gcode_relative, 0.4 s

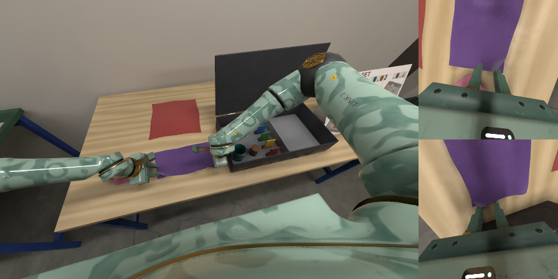R 402 -115 34, 25 -1 -97, 97 -1 25, 26. L 409 153 26, 23 -34 -91, -97 2 -25, 26. Base. Head -14 55. Camera 122 -17 604, 56 -14 -82, -24 -97 0

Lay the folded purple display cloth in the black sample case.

T1 G91 G1 X-0.9 Y-6.4 Z14.3 A0.4 B3.2 C0.0 S25.7
T2 G91 G1 X-1.3 Y11.5 Z13.3 A-0.1 B3.3 C0.0 S25.8
